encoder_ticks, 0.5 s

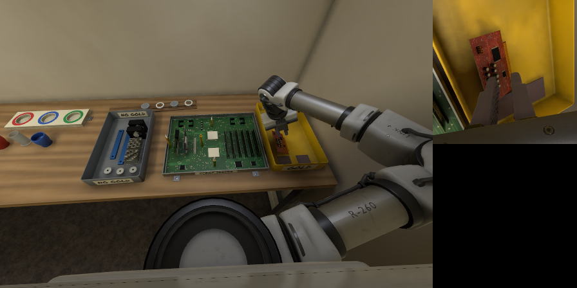R joints 81 103 -99 115 -103 90 34, 649 -277 903, 1 -42 -91, 2 -91 42, 16. Torso joints 630. Base. Head -2 54. Camera 243 -3 1411, 58 -2 -81, -4 -100 0
2965,3222,918,3358,875,3069,2432,16,630,0,0,2048,2022,2668

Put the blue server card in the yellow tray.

2903,3228,981,3408,976,3109,2532,16,630,0,0,2048,2022,2668
